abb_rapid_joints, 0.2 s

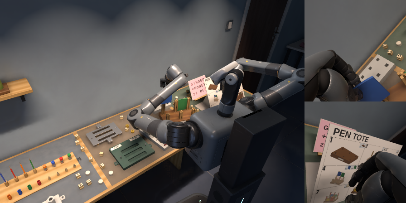R joints 57 133 -56 129 -92 59 -119, 418 -399 243, -1 -1 -100, 82 -57 -1, 15, tips 17 31 124, 25 63 125, 6 62 125, -13 41 66. L joints 66 28 -48 109 40 -102 65, 570 -36 254, -1 1 -100, -99 13 1, 0, tips 17 -39 123, 24 -55 125, 6 -53 124, -13 -42 57. Torso joints 574. Base. Camera -445 654 1012, 71 -41 -57, -48 -88 2
T_ROB_R: MoveAbsJ [57.4,133.1,-55.9,128.6,-92.3,59.0,-119.4], vmax, fine, tool0;
T_ROB_R: g_MoveTo 15.0;
T_ROB_R: Set_thumb [17.1,31.2,123.9];
T_ROB_R: Set_index [24.9,62.9,125.0];
T_ROB_R: Set_middle [5.6,62.4,124.6];
T_ROB_R: Set_ring [-13.2,40.7,66.3];
T_ROB_L: MoveAbsJ [65.8,28.5,-47.7,108.9,40.5,-101.8,65.1], vmax, fine, tool0;
T_ROB_L: g_MoveTo 0.0;
T_ROB_L: Set_thumb [16.5,-39.4,122.9];
T_ROB_L: Set_index [24.2,-54.6,124.7];
T_ROB_L: Set_middle [5.6,-53.4,124.4];
T_ROB_L: Set_ring [-13.5,-42.1,57.0];
Set_torso [574.2];
Set_base [0.0,0.0,0.0];

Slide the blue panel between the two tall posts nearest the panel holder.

T_ROB_R: MoveAbsJ [57.4,133.0,-55.9,128.6,-92.2,59.0,-119.4], vmax, fine, tool0;
T_ROB_R: g_MoveTo 15.2;
T_ROB_R: Set_thumb [17.0,31.3,123.9];
T_ROB_R: Set_index [25.2,63.2,124.7];
T_ROB_R: Set_middle [5.6,62.6,124.7];
T_ROB_R: Set_ring [-13.4,40.8,65.8];
T_ROB_L: MoveAbsJ [70.7,23.6,-49.4,100.3,41.4,-96.8,61.2], vmax, fine, tool0;
T_ROB_L: Set_thumb [19.7,-62.0,112.8];
T_ROB_L: Set_index [23.2,-42.3,119.5];
T_ROB_L: Set_middle [5.6,-42.2,118.5];
T_ROB_L: Set_ring [-13.3,-41.7,57.1];
Set_base [-0.1,0.0,0.0];
